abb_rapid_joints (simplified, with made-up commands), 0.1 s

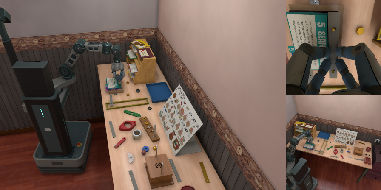R joints 48 50 28 72 -2 79 26, 112 -564 96, 0 -2 -100, -53 -85 2, 20, tips 0 -19 158, 20 0 158, 0 20 158, -20 0 157. Torso joints 440. Base. Camera -1537 -754 1184, 79 -1 -61, 0 -100 1
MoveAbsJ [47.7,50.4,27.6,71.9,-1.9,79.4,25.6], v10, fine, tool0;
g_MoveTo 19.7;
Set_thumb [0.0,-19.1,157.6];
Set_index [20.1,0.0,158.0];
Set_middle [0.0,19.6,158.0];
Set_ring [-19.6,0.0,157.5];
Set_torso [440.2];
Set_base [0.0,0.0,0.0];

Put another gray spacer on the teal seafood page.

MoveAbsJ [46.6,51.9,28.5,75.1,-1.5,76.0,24.8], v200, fine, tool0;
g_MoveTo 4.1;
Set_thumb [0.0,-2.3,149.1];
Set_index [-4.1,0.0,144.3];
Set_middle [0.0,-3.4,145.0];
Set_ring [3.3,0.0,144.0];
Set_torso [438.8];
